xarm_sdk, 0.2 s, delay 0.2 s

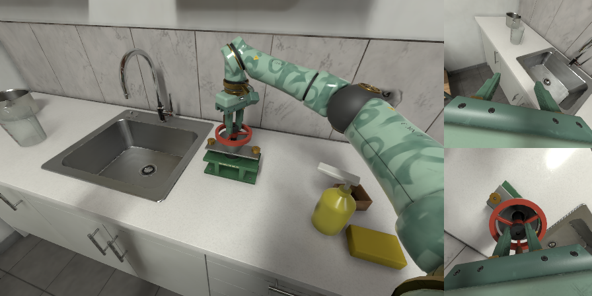R 587 -318 1068, 0 0 -100, -22 98 0, 29. L 545 286 1170, 86 7 -50, 9 -100 1, 72. Base. Head -28 38. Camera 138 -40 1400, 70 -36 -62, -46 -89 0
right.set_servo_cartesian([587.0, -317.6, 1068.5, 179.9, 0.1, -167.4])
right.set_gripper_position(223)
left.set_servo_cartesian([545.3, 286.4, 1170.2, 179.0, -60.1, 5.9])
left.set_gripper_position(553)
base.move(0.0, 0.0, 0.0)
head.move(-27.6, 38.1)

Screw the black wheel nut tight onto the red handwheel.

right.set_servo_cartesian([587.4, -317.6, 1068.9, 180.6, 0.2, -168.4])
right.set_gripper_position(300)
left.set_servo_cartesian([545.2, 286.6, 1170.2, 179.0, -60.2, 5.9])
